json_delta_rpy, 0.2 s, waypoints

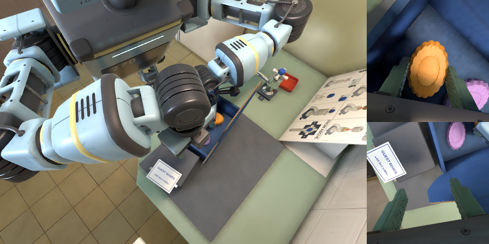R 507 -37 230, 6 10 -99, -24 97 8, 62. L 421 135 46, 19 22 -96, 75 -66 0, 51. Base. Camera 621 -145 672, -35 26 -90, 54 84 3

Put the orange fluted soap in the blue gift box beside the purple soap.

{"right": {"position": {"x": -0.2, "y": -0.1, "z": 0.1}}, "left": {"position": {"x": 0.0, "y": 0.0, "z": -11.0}, "rotation": {"roll": -0.1, "pitch": -0.1, "yaw": 0.0}, "grip": 0.38}, "base": {"forward": 0.0, "left": 0.1, "turn_left": 0.0}}
